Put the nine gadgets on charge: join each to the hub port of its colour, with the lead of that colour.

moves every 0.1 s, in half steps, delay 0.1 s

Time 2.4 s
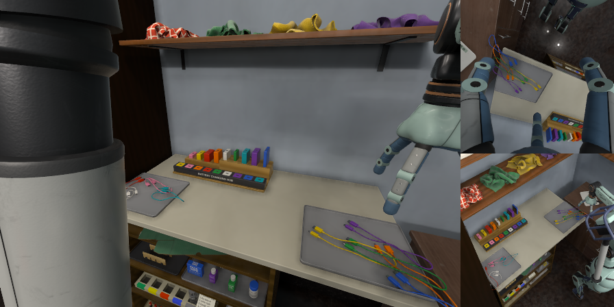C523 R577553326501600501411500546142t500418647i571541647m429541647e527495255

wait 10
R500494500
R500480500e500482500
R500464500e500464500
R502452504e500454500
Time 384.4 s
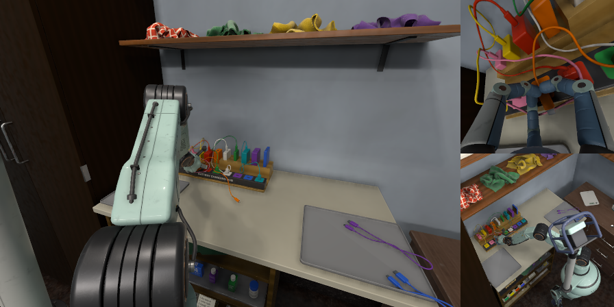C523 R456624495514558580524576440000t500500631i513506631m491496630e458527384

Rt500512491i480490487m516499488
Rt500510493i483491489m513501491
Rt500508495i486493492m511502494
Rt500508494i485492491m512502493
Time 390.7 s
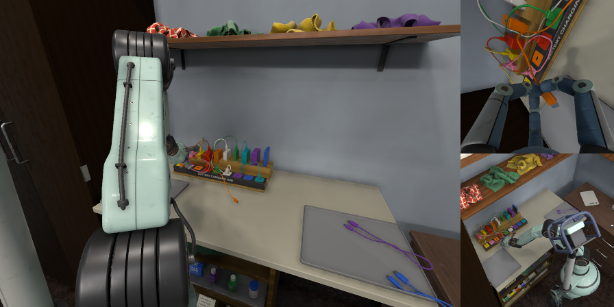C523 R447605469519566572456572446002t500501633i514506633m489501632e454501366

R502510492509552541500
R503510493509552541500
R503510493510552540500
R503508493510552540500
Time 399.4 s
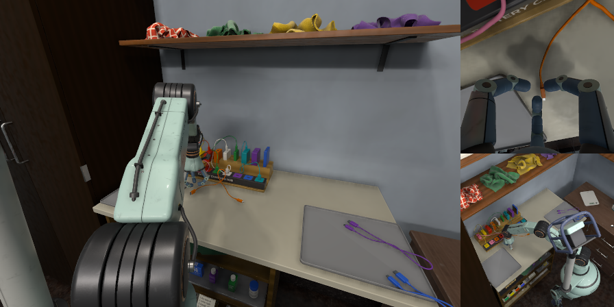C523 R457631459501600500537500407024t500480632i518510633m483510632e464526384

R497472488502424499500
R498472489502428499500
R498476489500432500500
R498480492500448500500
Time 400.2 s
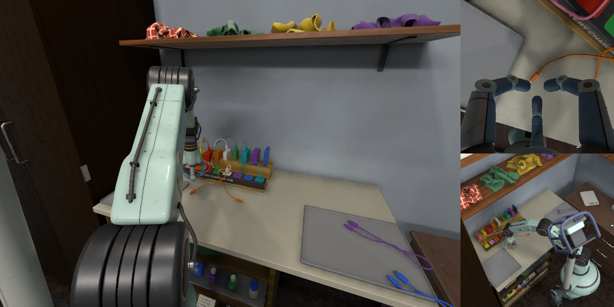C523 R457622456501600502594500466024t500480632i518510633m483510632e463517379

hold
hold
R498508501500488500500t500496500i504502500m496502500
R498518501500472500500
R497530502503454501500i503502500m497502500
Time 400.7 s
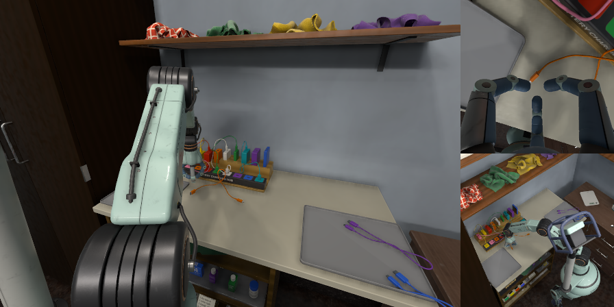C523 R457623456501600502595500469026t500479632i518510633m482510632e463517380

R498536504503442501500
R497532502500448500500
R498522501497464499500
R498510501497482499500
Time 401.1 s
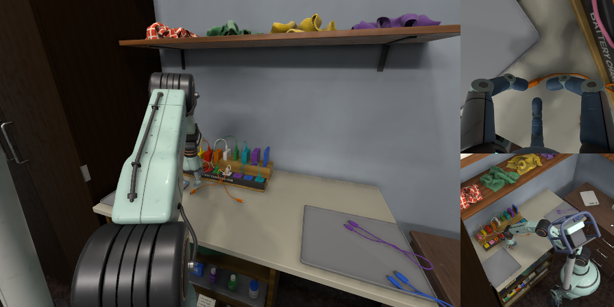C523 R456630456500600503600500506033t500476632i521512633m479512632e463521382

hold
R500500500
hold
R500502500
R502512499503500501500
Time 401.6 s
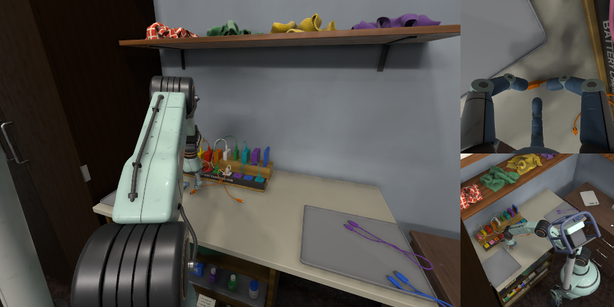C523 R456631456500600502599500514033t500476632i521512633m479512632e463522383

R503524498503498501500
R502524499
R500520500
R500514500
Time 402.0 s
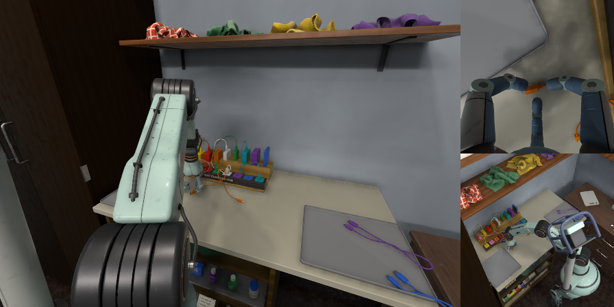C523 R456635456500600503599500515033t500476632i521512633m479512632e463524383

R500510500
R495506503
R488502507
R485500509
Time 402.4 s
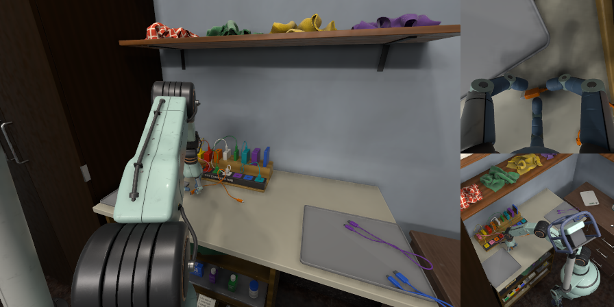C523 R455637457500600503599500515033t500476632i521512633m479512632e463525384

R483500510
R483500510
R486498508
R493486504
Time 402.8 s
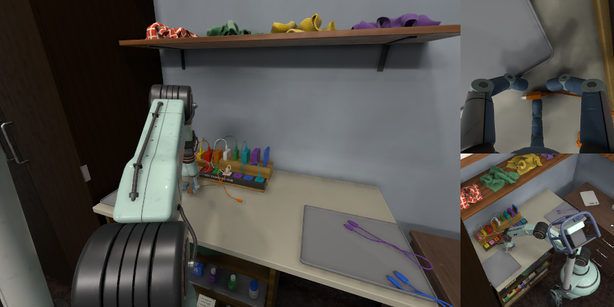C523 R452637459500600503599500515033t500476632i521512633m479512632e461528385

R500474500
R503480498
hold
R500500500
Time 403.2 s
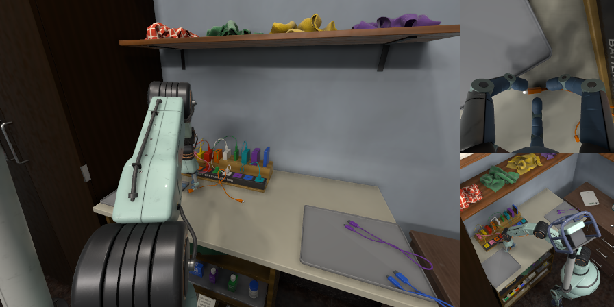C523 R452634459500600503599500515033t500476632i521512633m479512632e461526384

hold
R500498500500502500500t500504500i496498500m504498500
R502488499500514500500t500505498i493496496m506497497
R503478498500528500500t500504500i497498500m503498500
R505464497500546500500t500505498i493496496m507496496
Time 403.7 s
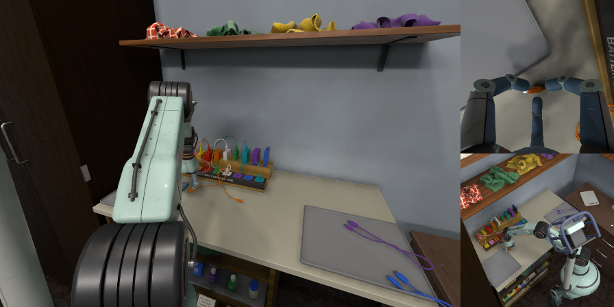C523 R452633459500600503599500510026t500479632i518511632m482510632e461525384

R507456496498556501500t500500501i501500501m499500501
R505458497498550501500t500503498i494497497m505497497
R503472498500536500500t500498501i503502502m497502502
R502486499499520498500
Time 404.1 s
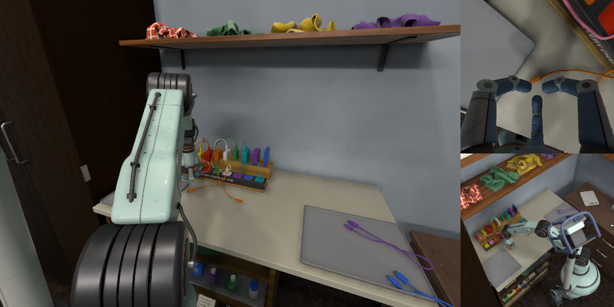C523 R453624458500600502597501474019t500482631i514508631m485508630e462520381

Rt500498502m497502503
R500500500500500500500i502501501
hold
hold
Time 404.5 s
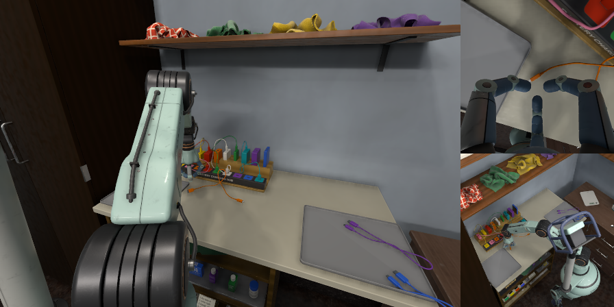C523 R453622458501600502594500466023t500480633i517510632m483510633e462519381

hold
R508500498500498500500
R518496491500494500500
R534492486500492500500
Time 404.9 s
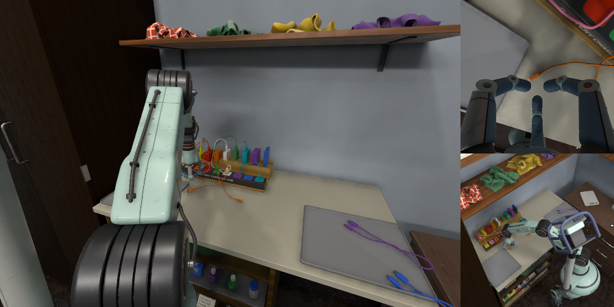C523 R454622457501600502594500467023t500480633i517510632m483510633e462519380

R547490481498490501500
R562488474498484501500
R576484471500482500500
R586482464500480500500
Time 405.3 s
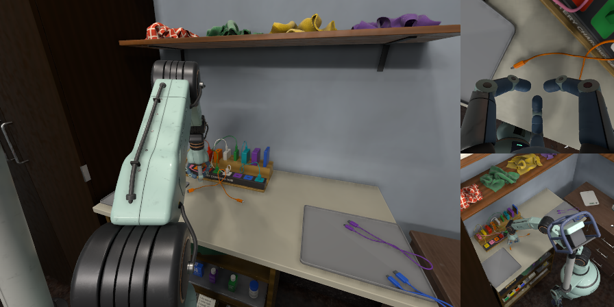C523 R466620453500600502597500476023t500480633i517510632m483510633e467514378

R597482460500478500500
R600484461502478499500
R596488461502482499500
R588498463500486500500
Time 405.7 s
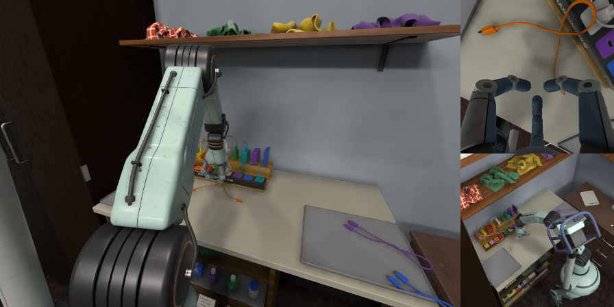C523 R487616444500600503600500492023t500480633i517510632m483510633e477506371

R578508467499490498500
R568514473499494498500
R557518477497498499500
R543520483497502499500
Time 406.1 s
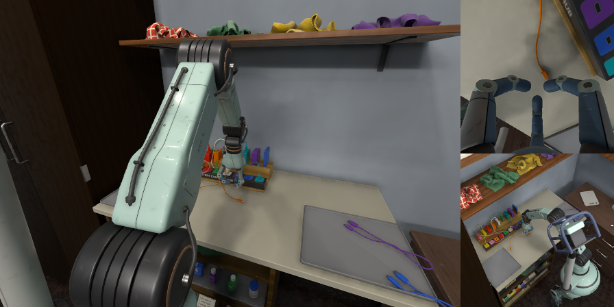C523 R504618437500600503600500499023t500480633i517510632m483510633e485504368

R530522489497504499500
R519518493496502500500
R511514495497502499500
R506506499
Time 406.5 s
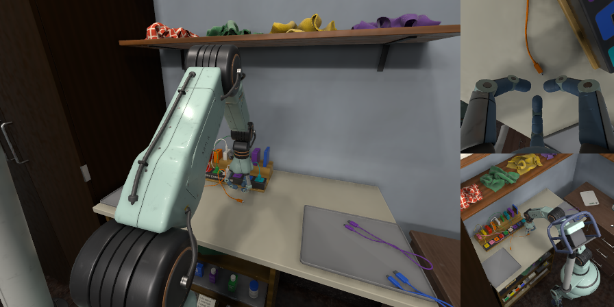C523 R510622435500600500600500497023t500480633i517510632m483510633e490507369

R502502499
hold
hold
R495510503
R490522506500498500500
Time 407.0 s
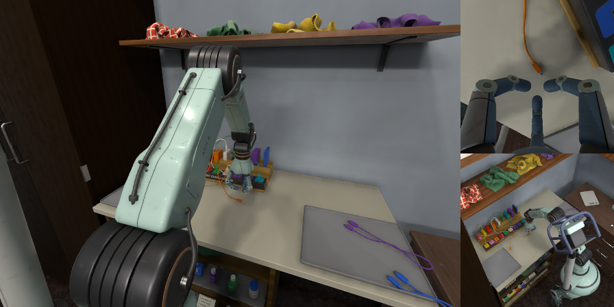C523 R510623435500600500600500496023t500480633i517510632m483510633e490507369

R485538509
R481548511498496501500
R481550511
R484544512502498499500
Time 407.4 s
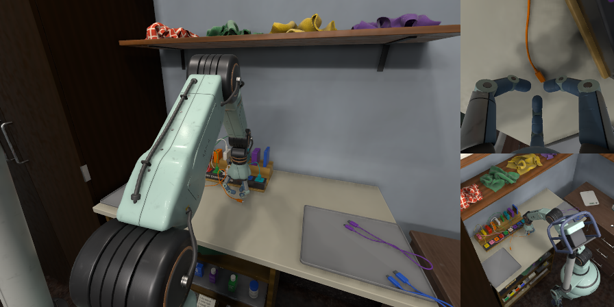C523 R507630437500600499600500498023t500480633i517510632m483510633e489512373

R490534506502498499500
R494526501
R498516501
R500510500
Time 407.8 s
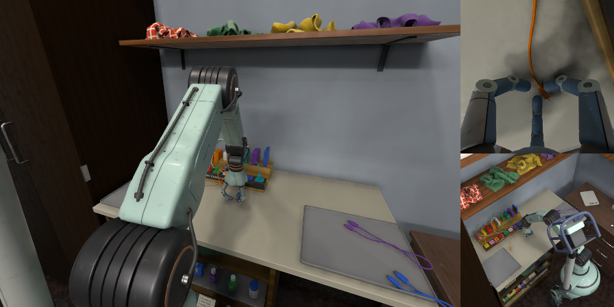C523 R505638438500600500600500500023t500480633i517510632m483510633e489517377

hold
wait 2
R500502500
R500504500
R500500500
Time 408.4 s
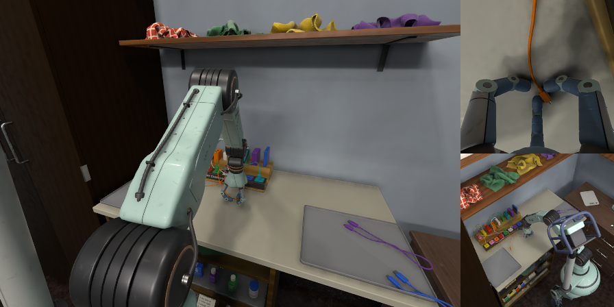C523 R504640438500600500600500500023t500480633i517510632m483510633e489518377

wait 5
Rt500502500i499499500m501499500
Rt500505500i496498500m505497500
Rt500505500
Rt500505500i496498500m505497500
Rt500504500i501500500m501500500
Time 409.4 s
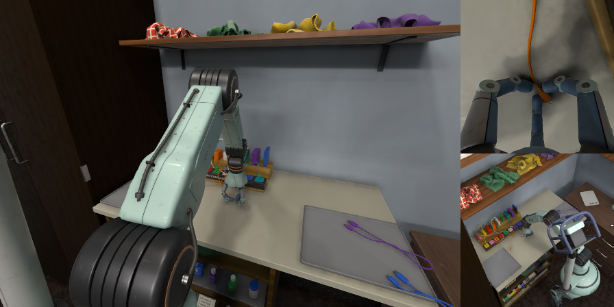C523 R505640438500600500600500500016t500484633i515509632m486508633e489518377

Rt500504500i501500500
Rt500504500
Rt500504500
Rt500505500
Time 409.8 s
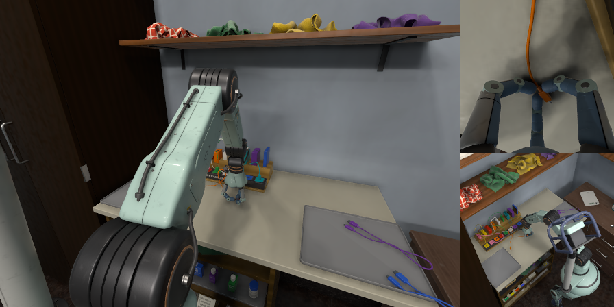C523 R504640438500600500600500500013t500489633i515508633m487507633e489518377

Rt500505500
Rt500503500
Rt500502498i495498498m505497497
Rt500504496i491496495m509495495
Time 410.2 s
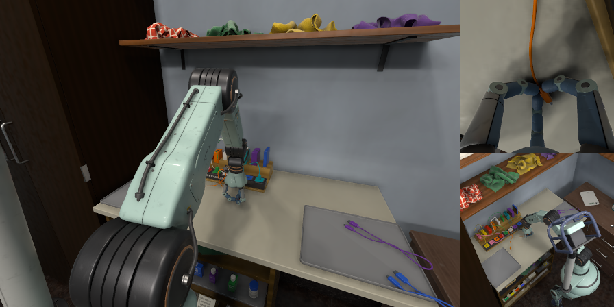C523 R504640438500600500600500500010t500495633i515508633m487508633e489518377

Rt500505495i489494493m510494493
Ri491495494
R500498500m508496495
R500496500i492496495
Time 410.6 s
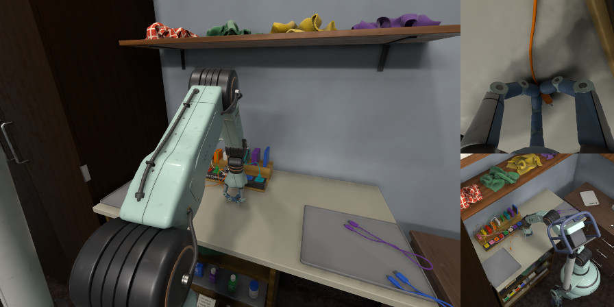C523 R505640438500600500600500500003t500496631i512506631m490504631e489518377

R502490499t500503499i495497498m505498498
R502486499
R500478500i494497497m505498497
R498468501m506498497
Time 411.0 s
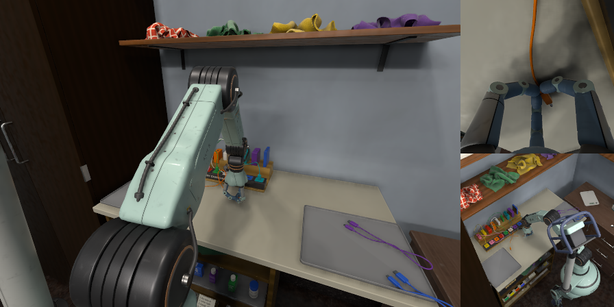C523 R505638438500600500600500500003t500496632i513506632m490504632e489517376

R500462500i493497496
R500462500
R500468500
R501476502
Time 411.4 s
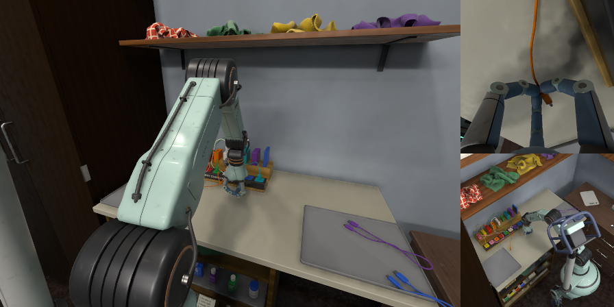C523 R505630438500600500600500500003t500496632i512506632m490504632e488512374

R500486500
R500494500
hold
hold
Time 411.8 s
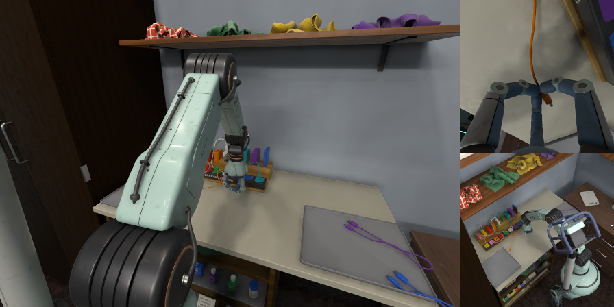C523 R505627438500600500600500500003t500496632i512506632m490504632e488510372

hold
hold
R498492501504502502500
R498482501508506505500
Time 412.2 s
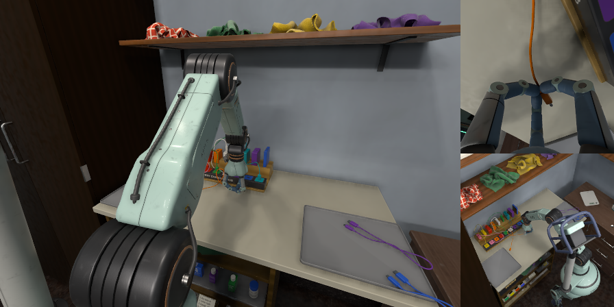C523 R505627438500600500600500500003t500496632i512506632m490504632e488510372

R496468500513512506500
R494456501519518507500
R490444503524522509500
R487432506531526509500
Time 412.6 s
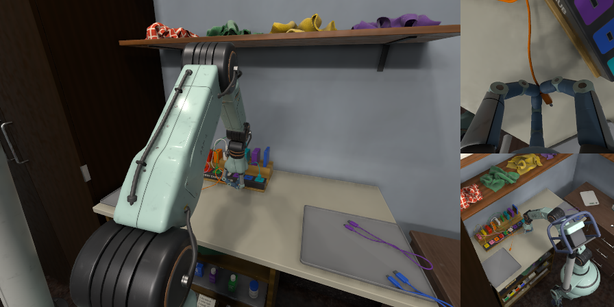C523 R504620439496599510599505491003t500496632i512506632m490504632e488504367

R481420511537532510500
R473412517541536510500
R464410526543536509500
R460412534542536507500
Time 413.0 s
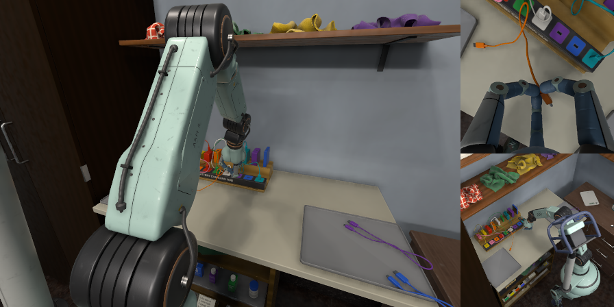C523 R499603442495593537594517471003t500496632i512506632m490504632e484491354

R455426546540536508500
R450438556538534509500
R447456567535532512500t500504497m507497496
R446470577533530513500t500505497i492496495m508497495
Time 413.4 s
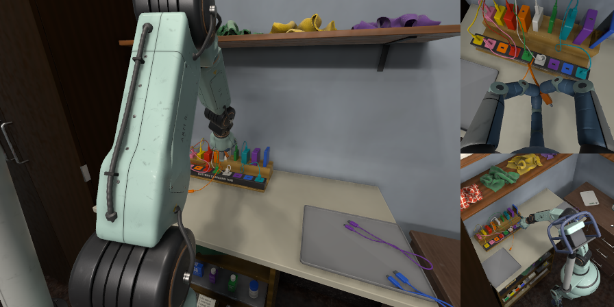C523 R490586452503577564582535455003t500496632i512506632m490504632e477484345

R447484586534530514500t500506496i491495494m509496494
R446492593535530516500
R451504597533530515500
R460516597530530515500
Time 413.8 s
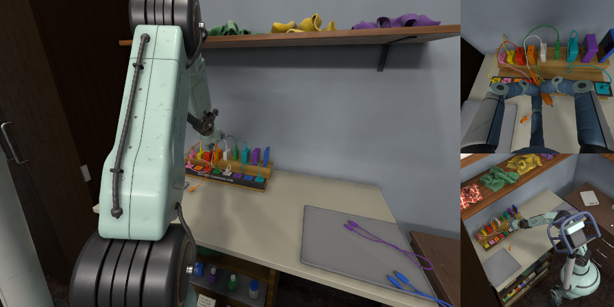C523 R479581471512559580566555449003t500496632i512506632m491504632e471490354

R473522594529528513500
R481522589529528508500
R488520577525526506500
R495518566520522506500
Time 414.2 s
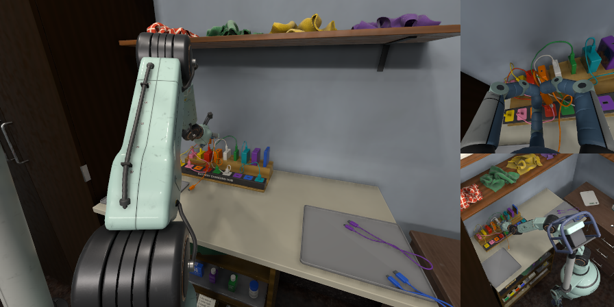C523 R473584491526543586548572449003t500496632i512506632m491504632e464504370

R503514552516518507500
R508512540512514504500
R508508528510510501500i492496495m507497495
R506506517507506500500t500504497i493497496m506497496
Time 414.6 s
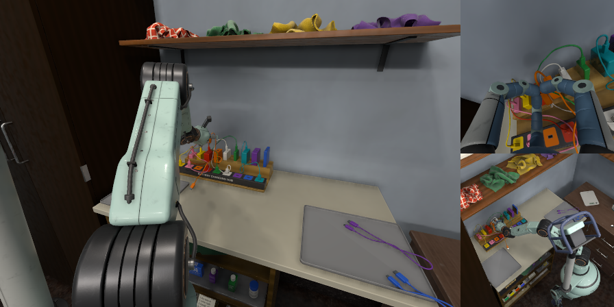C523 R474587503537535586537580452003t500496632i512506632m491504632e460516379

R502502508
hold
hold
hold
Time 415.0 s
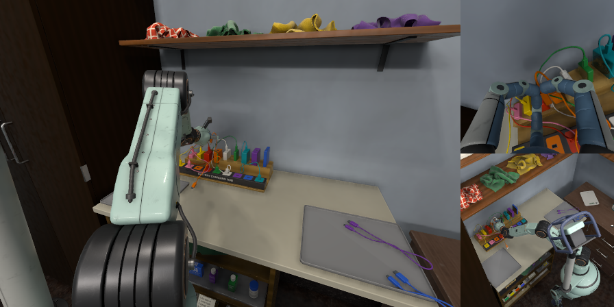C523 R474588505540532586535581454003t500496632i512506632m491504632e460519381

hold
R501502502
R503506505500502500500
R506512510
